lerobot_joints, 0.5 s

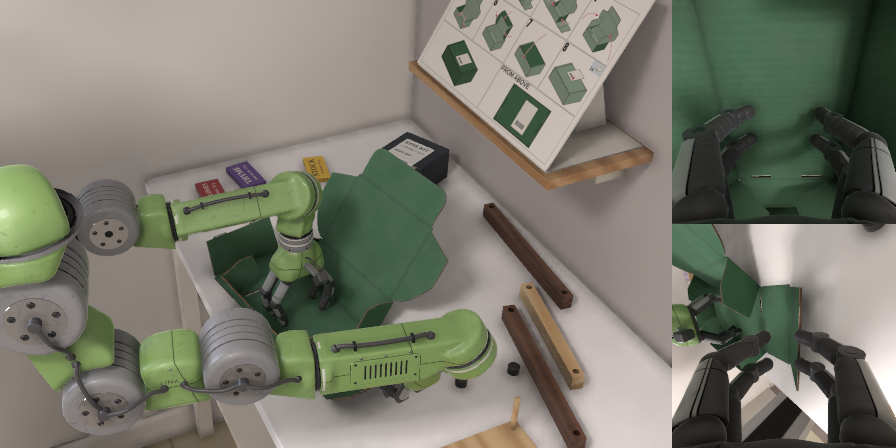R joints 25 18 64 9 88 -132 120, 567 -254 75, 3 67 -74, -1 -74 -67, 26, tips 19 -22 147, 18 20 146, -18 20 145, -18 -22 146. L joints -21 16 59 20 38 -116 56, 571 5 18, 1 1 -100, -100 7 -1, 65, tips 19 41 147, 18 -40 147, -18 -41 146, -18 41 146. Torso joints 713. Base. Camera -111 -1043 1125, 48 65 -59, 81 -59 0
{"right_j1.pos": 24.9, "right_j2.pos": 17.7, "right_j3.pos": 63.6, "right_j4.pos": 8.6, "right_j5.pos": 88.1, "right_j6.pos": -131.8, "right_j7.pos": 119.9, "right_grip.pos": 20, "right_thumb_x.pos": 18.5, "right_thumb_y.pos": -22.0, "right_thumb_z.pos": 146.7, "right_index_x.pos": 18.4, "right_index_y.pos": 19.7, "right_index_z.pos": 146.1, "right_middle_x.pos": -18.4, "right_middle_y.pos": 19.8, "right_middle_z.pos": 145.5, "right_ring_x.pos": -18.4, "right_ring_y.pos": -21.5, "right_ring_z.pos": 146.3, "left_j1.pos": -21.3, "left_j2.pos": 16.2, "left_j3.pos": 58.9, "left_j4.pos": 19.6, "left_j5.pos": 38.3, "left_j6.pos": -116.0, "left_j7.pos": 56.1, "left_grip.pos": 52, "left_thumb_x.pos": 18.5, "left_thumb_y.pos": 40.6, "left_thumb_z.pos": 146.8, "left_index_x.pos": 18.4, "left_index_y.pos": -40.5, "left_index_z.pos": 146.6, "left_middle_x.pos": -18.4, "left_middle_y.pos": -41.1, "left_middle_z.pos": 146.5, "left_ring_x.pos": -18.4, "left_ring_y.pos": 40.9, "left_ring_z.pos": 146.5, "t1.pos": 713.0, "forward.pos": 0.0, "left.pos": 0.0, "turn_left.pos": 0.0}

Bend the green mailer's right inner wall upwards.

{"right_j1.pos": 21.1, "right_j2.pos": -14.7, "right_j3.pos": 83.3, "right_j4.pos": 29.3, "right_j5.pos": 80.5, "right_j6.pos": -110.1, "right_j7.pos": 116.4, "right_grip.pos": 21, "right_thumb_x.pos": 18.5, "right_thumb_y.pos": -22.1, "right_thumb_z.pos": 146.7, "right_index_x.pos": 18.4, "right_index_y.pos": 21.4, "right_index_z.pos": 146.7, "right_middle_x.pos": -18.4, "right_middle_y.pos": 20.6, "right_middle_z.pos": 146.5, "right_ring_x.pos": -18.4, "right_ring_y.pos": -22.4, "right_ring_z.pos": 146.2, "left_j1.pos": -21.3, "left_j2.pos": 15.8, "left_j3.pos": 57.5, "left_j4.pos": 20.0, "left_j5.pos": 37.6, "left_j6.pos": -114.1, "left_j7.pos": 55.3, "left_grip.pos": 52, "left_thumb_x.pos": 19.1, "left_thumb_y.pos": 40.9, "left_thumb_z.pos": 147.2, "left_index_x.pos": 18.4, "left_index_y.pos": -41.4, "left_index_z.pos": 147.5, "left_middle_x.pos": -18.4, "left_middle_y.pos": -41.2, "left_middle_z.pos": 146.7, "left_ring_x.pos": -18.4, "left_ring_y.pos": 42.8, "left_ring_z.pos": 148.4, "t1.pos": 711.8, "forward.pos": 0.1, "left.pos": 0.1, "turn_left.pos": 0.0}
